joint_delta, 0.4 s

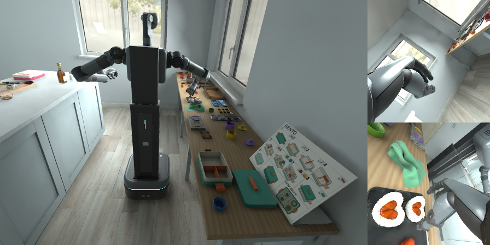R joints 24 64 -36 59 -81 104 16, 428 -414 68, 7 20 -98, -86 51 4, 54, tips 17 -2 124, 28 94 125, 6 44 75, -13 40 67. L joints -36 58 4 119 -8 4 42, 488 381 205, 67 -1 -74, -67 43 -61, 13, tips 17 -32 124, 25 -62 124, 6 -62 124, -13 -40 66. Torso joints 707. Base. Camera -1352 -156 669, 88 -10 -46, -7 -99 8

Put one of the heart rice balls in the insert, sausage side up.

R503494495493493497493499t500500500i500499500m500500500r500500500 L501500500500500500500499t499500500i500500500m500500500r500499499 B500500500
